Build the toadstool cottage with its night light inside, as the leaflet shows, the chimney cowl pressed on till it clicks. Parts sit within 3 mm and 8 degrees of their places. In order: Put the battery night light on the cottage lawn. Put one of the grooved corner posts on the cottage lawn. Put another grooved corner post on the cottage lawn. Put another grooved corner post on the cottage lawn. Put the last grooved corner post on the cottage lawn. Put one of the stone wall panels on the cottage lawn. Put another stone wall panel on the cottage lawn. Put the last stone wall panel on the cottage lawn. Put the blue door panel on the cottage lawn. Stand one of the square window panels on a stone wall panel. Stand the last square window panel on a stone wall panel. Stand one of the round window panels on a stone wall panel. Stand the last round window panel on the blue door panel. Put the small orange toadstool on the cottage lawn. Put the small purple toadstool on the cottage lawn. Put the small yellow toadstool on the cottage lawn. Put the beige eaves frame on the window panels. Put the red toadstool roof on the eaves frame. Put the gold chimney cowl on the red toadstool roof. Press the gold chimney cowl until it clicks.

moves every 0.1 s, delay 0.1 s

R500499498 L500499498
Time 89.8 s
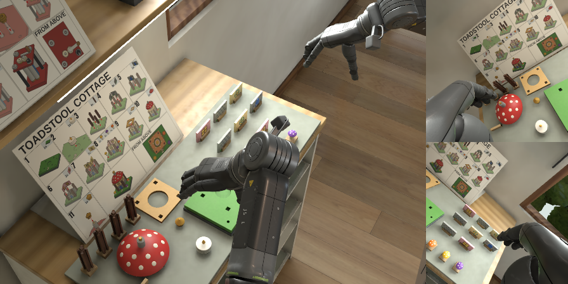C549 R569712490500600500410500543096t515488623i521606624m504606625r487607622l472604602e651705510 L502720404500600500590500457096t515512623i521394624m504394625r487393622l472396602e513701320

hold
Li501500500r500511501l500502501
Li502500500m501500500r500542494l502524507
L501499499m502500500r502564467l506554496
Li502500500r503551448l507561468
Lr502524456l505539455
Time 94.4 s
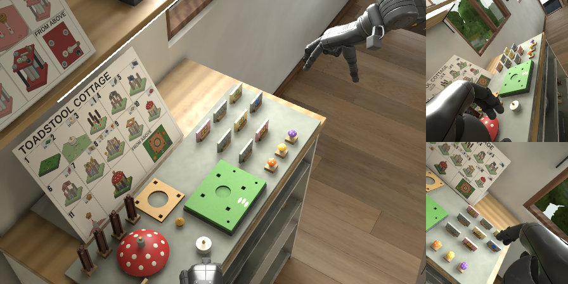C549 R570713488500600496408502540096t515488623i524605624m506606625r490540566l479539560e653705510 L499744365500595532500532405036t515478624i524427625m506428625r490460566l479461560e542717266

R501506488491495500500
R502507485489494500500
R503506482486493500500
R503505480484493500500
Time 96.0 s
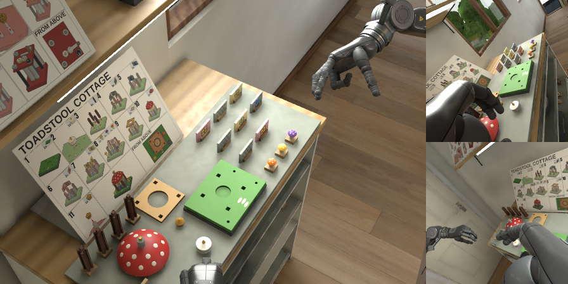C549 R569691453490518402402516513096t515488623i524605624m506606625r490540566l479539560e671706505 L499744365500595532500532405036t515478624i524427625m506428625r490460566l479461560e542717266

R485459513459511497500
R483463523458512496500
R481470533458513493500
R480478541458515491500
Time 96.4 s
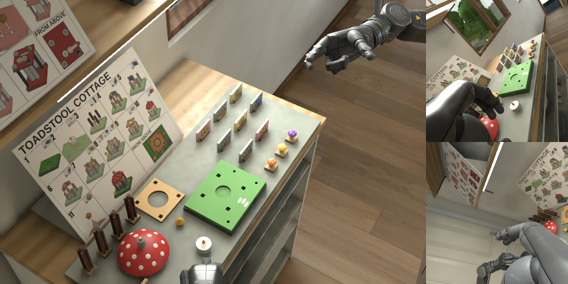C549 R561674462474464411406530515096t515488623i524605624m506606625r490540566l479539560e673705505 L499744365500595532500532405036t515478624i524427625m506428625r490460566l479461560e542717266

R479487547458516488500
R479498549459516486500
R480509550458515484500
R481520547458513483500
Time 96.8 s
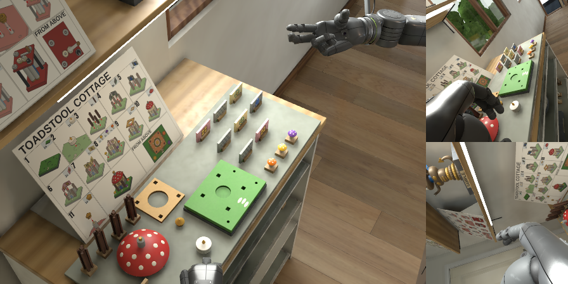C549 R552671483447430453418556509096t515488623i524605624m506606625r490540566l479539560e674704504 L499744365500595532500532405036t515478624i524427625m506428625r490460566l479461560e542717266

R482529541457511481500
R482537534456509479500
R484542526455507479500
R485548519451505478500
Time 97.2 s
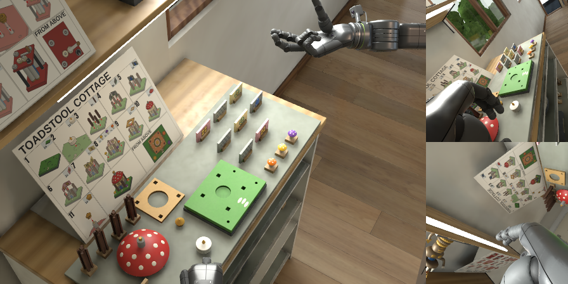C549 R544686500424435505436574478096t515488623i524605624m506606625r490540566l479539560e673706505 L499744365500595532500532405036t515478624i524427625m506428625r490460566l479461560e542717266

R485551511444504477500
R486548502440504479500
R487541494442504481500
R489536488445504482500
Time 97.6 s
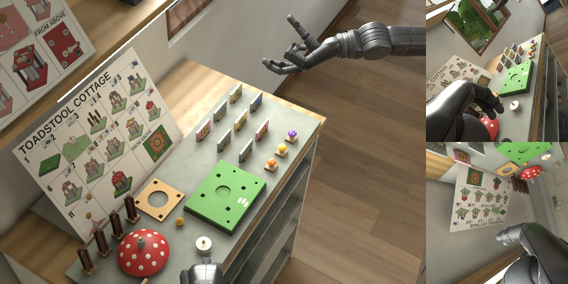C549 R538707504412483544454551427096t515488623i524605624m506606625r490540566l479539560e667710507 L499744365500595531500531405036t515478624i524427625m506428625r490460566l479461560e542717266

R492532485449504483500
R496531483452505482500
R501531482455506481500
R505530482459506479500
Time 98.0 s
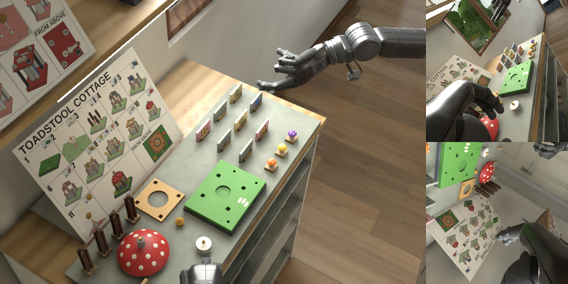C549 R536723497418538543455505411096t515488623i524605624m506606625r490540566l479539560e660714508 L499744365500595532500532405036t515478624i524427625m506428625r490460566l479461560e542717266

R509529482462506478500e490510501
R511526483465506478500e490511500
R514524483467506478500
R515520485472505479500
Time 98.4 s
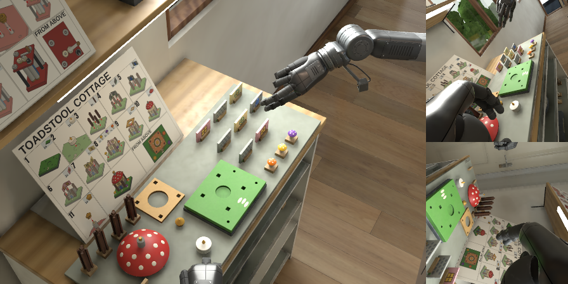C549 R541736489439577519445476420096t515488623i524605624m506606625r490540566l479539560e657718508 L498744365500595532500532405036t515478624i524427625m506428625r490460566l479461560e542716266

R516517485475504480500
R514513486478504482500
R513510488481504483500e496507500
R512507490484503486500e496509499
